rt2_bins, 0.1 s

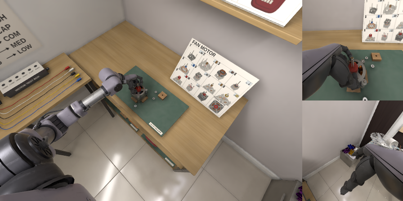R 403 -362 247, 31 13 -94, 38 -92 0, 96, tips 15 -12 123, 26 105 124, 5 106 125, -16 106 122, -40 102 103. L 483 409 101, 9 -49 -87, -93 -35 10, 25, tips 15 -19 109, 23 -74 110, 5 -43 74, -11 -40 66, -27 -38 59. Base. Head 43 63. Camera 206 43 833, 33 31 -89, 68 -73 0

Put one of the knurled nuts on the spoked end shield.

0 128 128 128 128 128 128 0 128 128 128 128 128 128 128 128 128 128 128 128 128 128 128 128 128 135 128 128 128 190 128 128 128 128 128 128 128 128 128 128 128 128 128 128 128 128 128 128 128 128
